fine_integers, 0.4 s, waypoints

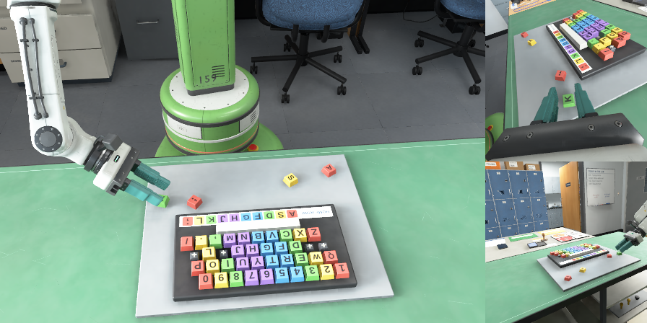R 695 -247 47, 38 74 -55, 89 -46 0, 33. Base. Camera 1290 -223 722, -67 18 -72, 26 97 0
69476,-24675,4717,-20475,-12519,-11066,3345,0,0,0

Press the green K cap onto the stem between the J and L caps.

69505,-24720,3762,-20344,-12481,-10996,1545,11,2,-1
